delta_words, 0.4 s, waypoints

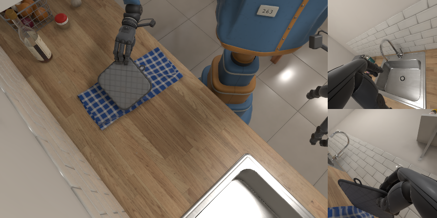R -155 827 557, -15 71 -69, -15 -70 -69, 4, tips 17 39 122, 25 59 124, 6 60 124, -14 59 120. L 365 538 199, 0 100 -1, 7 1 100, 96, tips 17 13 122, 29 -105 124, 6 -107 125, -18 -107 121. Camera 990, 0 92 38, 100 0 0

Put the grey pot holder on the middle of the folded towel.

R right 3 down 15 away 13 tipaway 0 open 1t500499500i500500499m500500499r500501500 L right 0t500500500i500498500m500500500r500501500
